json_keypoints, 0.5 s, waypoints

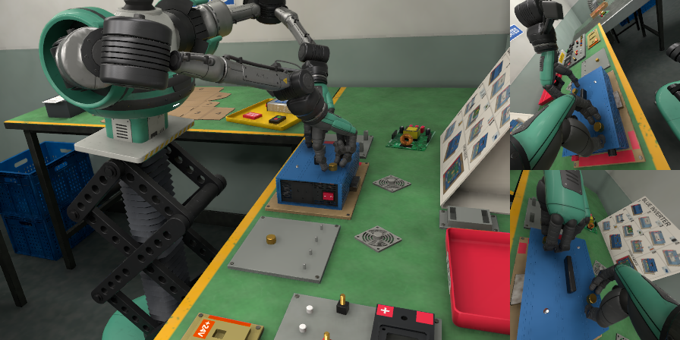R 493 -28 90, 0 -1 -100, 65 76 -1, 27, tips 15 26 124, 24 68 125, 6 68 125, -10 40 66, -22 39 60. L 415 112 88, 1 1 -100, -25 97 1, 27, tips 15 -26 124, 24 -68 125, 6 -67 125, -10 -40 66, -21 -39 59. Base. Camera 670 -931 492, -34 85 -41, 94 34 -8
{"right": {"points": [493.5, -26.7, 209.6, 478.1, -45.9, 89.8, 508.7, -10.2, 89.4], "thumb": [14.9, 25.9, 124.1], "index": [23.7, 67.6, 125.3], "middle": [6.1, 68.1, 125.3], "ring": [-10.3, 40.0, 65.7], "little": [-21.7, 39.3, 59.5]}, "left": {"points": [414.7, 111.1, 208.5, 409.4, 135.1, 88.7, 421.3, 89.8, 88.3], "thumb": [15.0, -25.9, 124.4], "index": [23.7, -68.1, 125.4], "middle": [5.7, -67.3, 125.3], "ring": [-10.2, -40.1, 65.6], "little": [-21.2, -39.3, 59.3]}, "base": [0.0, 0.0, 0.000]}

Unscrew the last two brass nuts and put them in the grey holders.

{"right": {"points": [494.7, -28.2, 210.0, 471.6, -26.4, 89.9, 518.6, -31.4, 90.1], "thumb": [14.7, 25.1, 124.1], "index": [23.7, 67.5, 125.3], "middle": [6.4, 68.4, 125.0], "little": [-21.3, 39.1, 59.0]}, "left": {"points": [414.9, 110.6, 208.3, 431.3, 129.4, 88.6, 400.4, 93.6, 88.1], "thumb": [15.2, -25.6, 124.7], "index": [24.2, -68.5, 125.2], "middle": [5.7, -68.0, 125.4], "ring": [-10.2, -40.1, 65.8], "little": [-20.8, -39.4, 59.2]}, "base": [-0.1, 0.0, 0.000]}
